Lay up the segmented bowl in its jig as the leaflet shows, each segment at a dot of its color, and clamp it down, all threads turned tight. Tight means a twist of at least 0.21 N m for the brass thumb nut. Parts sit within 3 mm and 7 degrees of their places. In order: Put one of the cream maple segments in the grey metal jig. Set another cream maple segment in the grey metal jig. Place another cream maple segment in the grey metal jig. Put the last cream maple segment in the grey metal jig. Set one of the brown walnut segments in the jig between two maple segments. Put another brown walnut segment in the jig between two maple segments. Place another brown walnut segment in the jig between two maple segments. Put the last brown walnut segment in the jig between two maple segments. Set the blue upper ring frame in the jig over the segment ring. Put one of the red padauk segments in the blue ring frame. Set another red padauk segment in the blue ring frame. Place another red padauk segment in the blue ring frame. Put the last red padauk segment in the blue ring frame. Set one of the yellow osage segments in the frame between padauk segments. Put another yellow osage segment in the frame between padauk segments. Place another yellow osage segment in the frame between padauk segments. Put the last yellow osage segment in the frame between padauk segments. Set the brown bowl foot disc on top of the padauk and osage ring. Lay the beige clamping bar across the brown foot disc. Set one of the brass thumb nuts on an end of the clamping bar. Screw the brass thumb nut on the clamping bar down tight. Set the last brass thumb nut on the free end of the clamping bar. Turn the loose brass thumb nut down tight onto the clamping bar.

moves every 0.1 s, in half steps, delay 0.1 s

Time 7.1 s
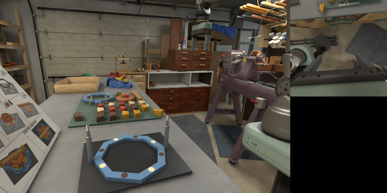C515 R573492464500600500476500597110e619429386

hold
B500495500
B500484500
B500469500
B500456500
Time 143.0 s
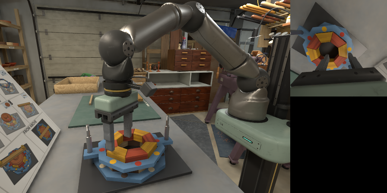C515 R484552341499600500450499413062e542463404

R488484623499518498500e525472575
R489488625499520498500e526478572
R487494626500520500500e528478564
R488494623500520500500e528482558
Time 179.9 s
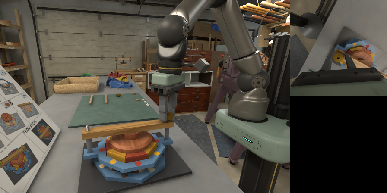C515 R517542354500600500446500416040e568440415

R500500500500458500500
R500500500500486500500
hold
hold
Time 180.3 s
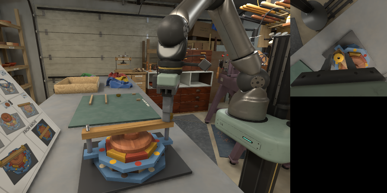C515 R517542354500600500471500404040e566441417

R500500500500500500478
hold
hold
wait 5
R500500500500510500500
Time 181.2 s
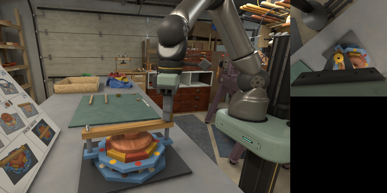C515 R517542354500600500470500404029e566441417

R500500500500534500500
R500500500500560500500
R500500500500588500500
R500500500500604500500e516492479
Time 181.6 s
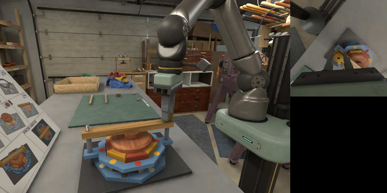C515 R517542354500600500447500415029e568440415

R500500500500608500500
R500500500500608500500
R500500500500610500500
R500500500500612500500
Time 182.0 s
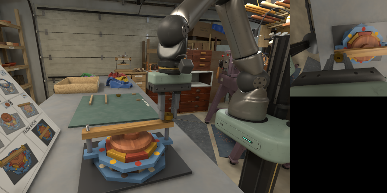C515 R517542354500600500405500470029e572438410

R500500500502610499500
R498500501500610500500
R498502501500610500500
R498502501500610500500
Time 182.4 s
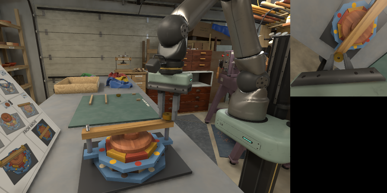C515 R517542354500600500420500560029e576437405

R498502501500610500500
R498502501500610500500
R498502501500610500500
R498502501500610500500
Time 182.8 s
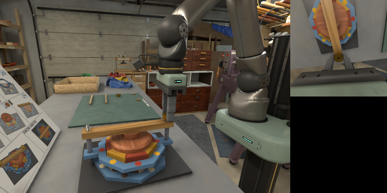C515 R517542354500600500492500600029e578436401

R498502501500610500500
R498502501500610500500
R498502501502610499500e503500492
R498502501502610499500
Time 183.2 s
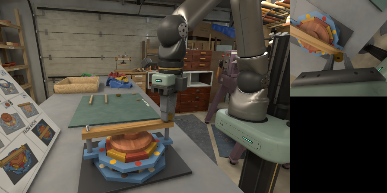C515 R517542354500600500569500572029e580435397

R498502501500610500500
R499502503500610500500
R499502503500610500500
R499502503500602500500
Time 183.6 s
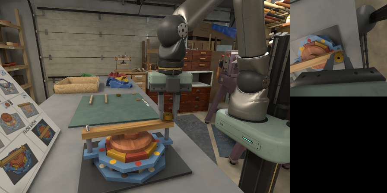C515 R517542354500600500600500496029e582435395

R499500503500582500500
R499500503500556500500
R501500502500528500500
hold
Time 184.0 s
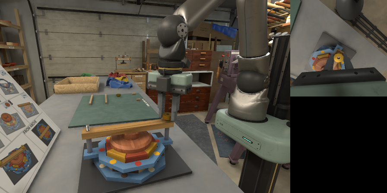C515 R517542354500600500579500439029e583435393

hold
R501500502500498500511
hold
R500500500
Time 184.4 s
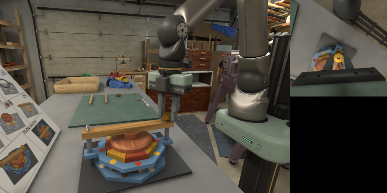C515 R517542354500600500576500435040e583435393

R499500498500478500500
R500500500500452500500
R500502500500426500500
R500500500500404500500
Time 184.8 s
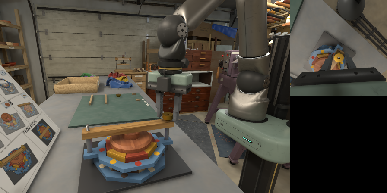C515 R517542354500600500587500450040e583435393

R500500500500394500500
R500500500500390500500
R500500500500390500500
R500500500500392500500e486502518
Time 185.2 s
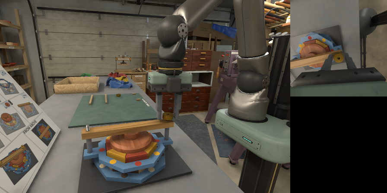C515 R517542354500600500597500526040e581435396

R500500500500392500500
R498500501500390500500
R500500500502390499500
R501500502500392500500
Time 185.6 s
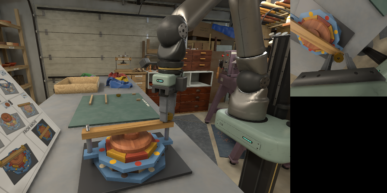C515 R517542354500600500545500589040e579436399

R500502500500392500500
R500500500500390500500
R500500500500390500500
R500500500500392500500
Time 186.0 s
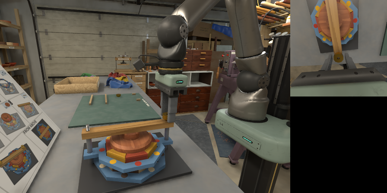C515 R517542354500600500463500593040e577436402

R500500500500392500500e484506521
R500500500500390500500
R500500500500390500500
R500500500500392500500
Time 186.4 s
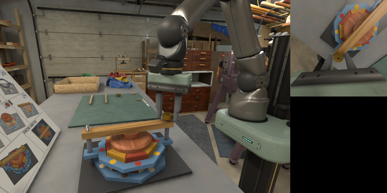C515 R517542354500600500406500535040e574437407

R500500500500392500500
R500500500500390500500
R500500500500390500500
R500500500500392500500e475514532
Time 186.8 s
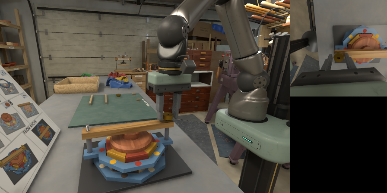C515 R517542354500600500411500454040e571438411

R500502500500392500500
R500502500500392500500
R500500500500408500500
R500500500500430500500
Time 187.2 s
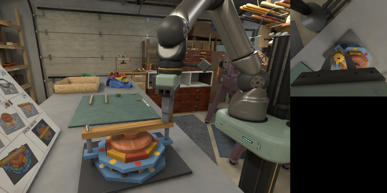C515 R517542354500600500475500403040e566442418

R500500500500458500500
R500500500500484500500
hold
hold
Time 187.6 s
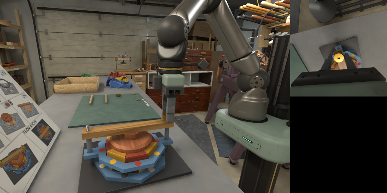C515 R517542354500600500510500400040e563444421

R500500500500502500478
hold
hold
hold
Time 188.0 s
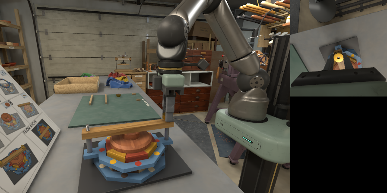C515 R517542354500600500509500400029e563444421

R500500500500510500500
R501500502500532500500
R501500502500560500500
R500500500500586500500
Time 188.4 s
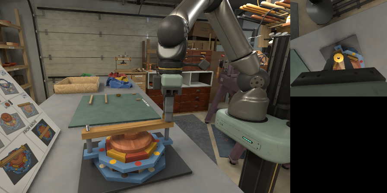C515 R517542354500600500492500400029e564443420

R500500500500604500500
R500500500500610500500
R500500500500608500500
R500500500500608500500
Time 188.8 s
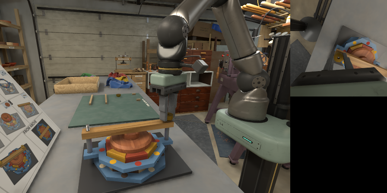C515 R517542354500600500424500435029e569439413

R500500500500610500500
R500500500500610500500
R500500500500608500500
R499500498500608500500e508496485
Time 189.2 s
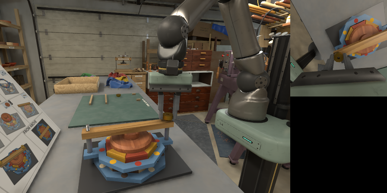C515 R517542354500600500401500513029e574437408

R499500498500610500500
R497500499500610500500
R497500499500610500500
R497500499500610500500
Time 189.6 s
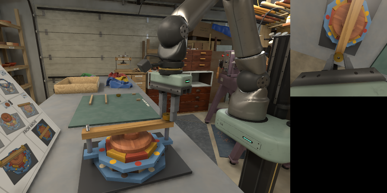C515 R517542354500600500444500583029e576436404

R498500501500608500500
R498500501500608500500
R498500501500610500500
R498500501500610500500
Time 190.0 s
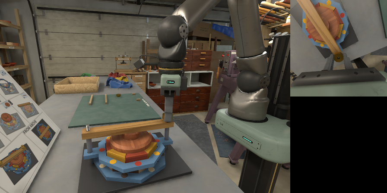C515 R517542354500600500524500597029e579436400

R498500501500610500500
R498500501500610500500
R498500501500610500500
R499500503500608500500
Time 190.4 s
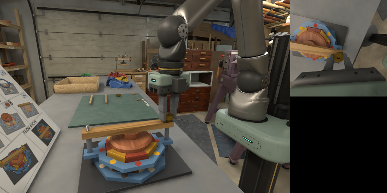C515 R517542353500600500588500547029e581435396

R499500503500608500500
R499500503500610500500e503502492
R499500503500602500500
R499500503500582500500
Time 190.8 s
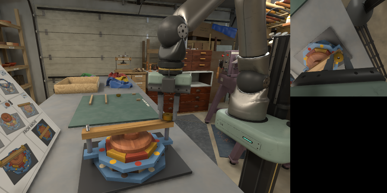C515 R517542353500600500594500467029e582435394

R499500503500556500500
R501500502500528500500
hold
hold
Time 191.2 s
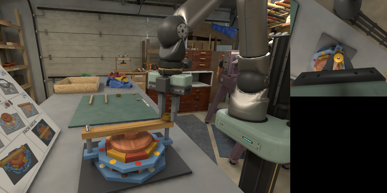C515 R517542354500600500577500436029e583435393

R501500502499498498511
hold
hold
hold
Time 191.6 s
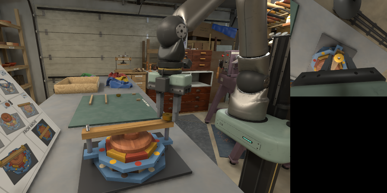C515 R517542354500600499577499436040e583435393

hold
R500500500500480500500
R500500500500452500500
R498500501500426500500
R500500500500404500500
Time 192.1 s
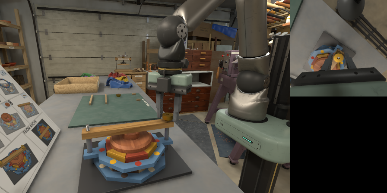C515 R517542354500600500587499451040e583435393

R500500500500394500500
R500500500500390500500
R500502500500390500500
R500500500500390500500
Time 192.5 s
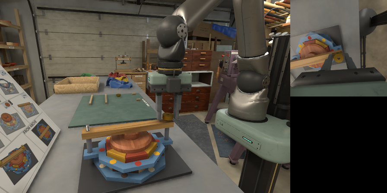C515 R517542354500600500597500526040e581435396

R500500500500392500500
R500500500500392500500
R500500500500390500500e487502519
R500500500500390500500
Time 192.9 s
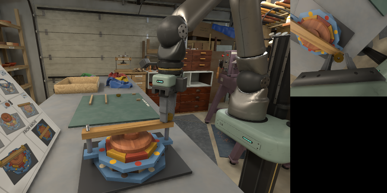C515 R517542354500600500545500589040e579436398

R501502502499392498500
R500500500500390500500
R498500501500390500500
R500500500500392500500
